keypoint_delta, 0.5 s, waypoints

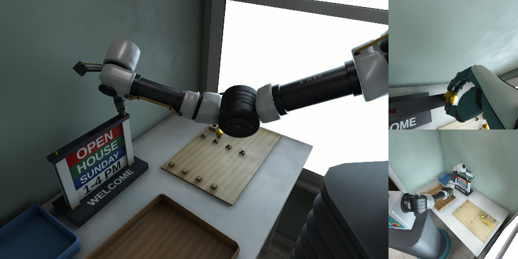R -213 439 724, 0 100 -1, -32 1 95, 23, tips 13 26 124, 24 64 125, 6 65 125, -10 42 58, -21 39 54. Base. Camera 698, 2 58 81, 100 -3 0

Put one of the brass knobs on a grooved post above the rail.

R499500498491501513517500489t503507499i500497499m500498499r500500500l501500501 B500500500
